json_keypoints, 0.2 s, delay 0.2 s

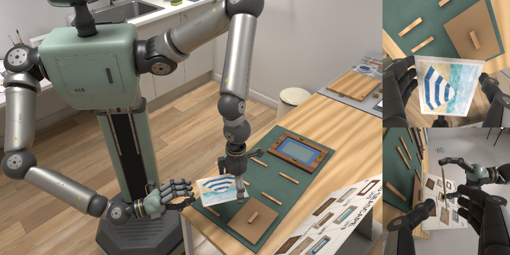R 420 306 124, -17 98 12, 3 -11 99, 39, tips 0 -29 145, 23 27 146, 0 27 146, -23 27 146. L 395 455 137, -2 -1 -100, 98 18 -2, 106, tips 0 66 144, 23 -58 147, 0 -58 147, -23 -58 147. Base. Camera 1032 339 904, -78 -1 -63, 3 100 -6
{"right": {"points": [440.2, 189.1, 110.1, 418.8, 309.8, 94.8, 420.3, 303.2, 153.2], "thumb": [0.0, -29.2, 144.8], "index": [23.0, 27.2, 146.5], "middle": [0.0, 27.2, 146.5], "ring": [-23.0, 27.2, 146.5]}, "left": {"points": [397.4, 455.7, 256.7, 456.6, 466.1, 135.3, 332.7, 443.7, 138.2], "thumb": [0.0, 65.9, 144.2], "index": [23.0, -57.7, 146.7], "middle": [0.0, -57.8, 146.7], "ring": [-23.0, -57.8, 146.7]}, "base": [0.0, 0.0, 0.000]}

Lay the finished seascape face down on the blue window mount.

{"right": {"points": [437.1, 216.5, 106.3, 415.7, 336.6, 98.8, 417.6, 330.7, 145.3], "thumb": [0.0, -23.2, 144.8], "index": [23.0, 21.6, 146.5], "middle": [0.0, 21.6, 146.5], "ring": [-23.0, 21.6, 146.5]}, "left": {"points": [396.6, 456.3, 256.5, 449.3, 465.5, 135.6, 340.1, 445.8, 137.5], "thumb": [0.0, 57.7, 145.6], "index": [23.0, -53.3, 146.7], "middle": [0.0, -53.3, 146.7], "ring": [-23.0, -53.7, 147.0]}, "base": [-0.1, 0.1, 0.000]}
